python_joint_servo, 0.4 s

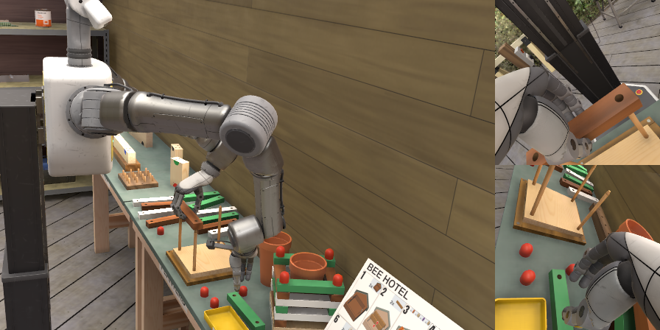R joints 84 66 -135 104 -135 -10 -151, 446 -294 114, 0 0 -100, 42 91 0, 35, tips 14 25 134, 25 76 135, 6 76 135, -11 77 131. L joints 58 28 -70 116 101 -91 -80, 373 4 200, 0 0 -100, 100 7 0, 27, tips 15 -29 134, 25 -72 135, 6 -72 135, -11 -72 131. Torso joints 892. Camera -37 -1546 926, 34 88 -33, 94 -34 7
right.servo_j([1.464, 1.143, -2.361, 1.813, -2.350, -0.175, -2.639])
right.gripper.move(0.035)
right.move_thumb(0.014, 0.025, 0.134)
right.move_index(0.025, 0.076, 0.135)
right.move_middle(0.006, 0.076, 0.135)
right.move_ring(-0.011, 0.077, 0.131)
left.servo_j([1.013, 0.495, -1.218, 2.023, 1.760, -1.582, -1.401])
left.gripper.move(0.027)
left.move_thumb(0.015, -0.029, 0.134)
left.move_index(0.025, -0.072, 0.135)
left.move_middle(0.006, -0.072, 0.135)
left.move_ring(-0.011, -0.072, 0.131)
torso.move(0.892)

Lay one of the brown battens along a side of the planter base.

right.move_thumb(0.014, 0.024, 0.133)
left.servo_j([0.995, 0.486, -1.241, 2.005, 1.722, -1.576, -1.438])
left.gripper.move(0.012)
left.move_thumb(0.014, -0.049, 0.128)
left.move_index(0.024, -0.062, 0.133)
left.move_middle(0.006, -0.067, 0.134)
left.move_ring(-0.011, -0.068, 0.130)
